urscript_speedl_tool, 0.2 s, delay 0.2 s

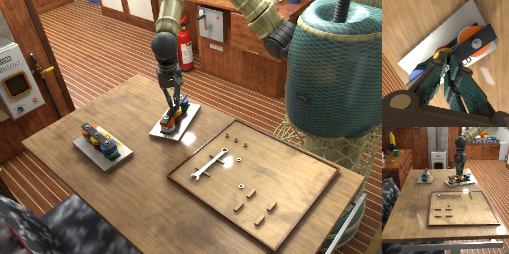R -128 710 986, 0 100 0, -98 0 -22, 8. Camera 1653, -6 64 76, 100 9 0

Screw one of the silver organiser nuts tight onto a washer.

speedl(in_tool([0.000, 0.000, 0.000, -0.02, 0.00, 0.00]), a=5)
rq_move(254)
